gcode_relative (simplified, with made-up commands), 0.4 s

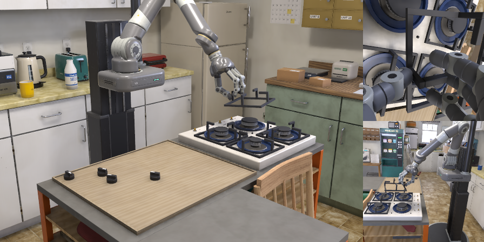R 523 254 227, 50 14 -85, 83 21 52, 41, tips 0 -26 176, 30 16 175, 0 38 179, -30 15 175. Base. Camera 1625 -1164 645, -68 67 -30, 70 71 0

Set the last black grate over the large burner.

G91 G1 X-3.4 Y-1.0 Z-14.3 A1.2 B-6.1 C-0.6 S25.9
